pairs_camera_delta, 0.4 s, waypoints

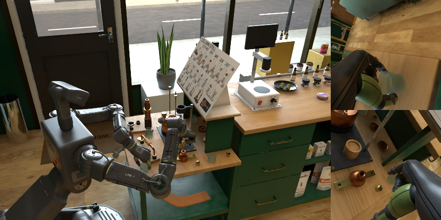R 101 189 1509, 1 87 50, 63 -39 67, 72, tips 15 -12 123, 15 106 124, 6 44 75, -10 40 67, -21 39 59. L -112 304 1553, 11 72 69, -91 -21 37, 28, tips 15 -17 124, 15 -75 125, 7 -43 67, -10 -40 60, -21 -40 55. Base. Camera 1074, -1 -86 -50

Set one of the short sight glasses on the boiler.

R: position x=+0 y=+0 z=+0 grip=-1 thumb thumb_x=+0 thumb_y=+0 thumb_z=+0 index index_x=+0 index_y=+0 index_z=+0 middle middle_x=+0 middle_y=+0 middle_z=+0 ring ring_x=+0 ring_y=+0 ring_z=+0 little little_x=+0 little_y=+0 little_z=+1 | L: position x=-3 y=-34 z=-2 rotation rx=-0.4 ry=-1.4 rz=-0.8 grip=-15 thumb thumb_x=+2 thumb_y=-22 thumb_z=-4 index index_x=+2 index_y=+21 index_z=-4 middle middle_x=+0 middle_y=+0 middle_z=-3 ring ring_x=+0 ring_y=-1 ring_z=-3 little little_x=+0 little_y=-1 little_z=-3
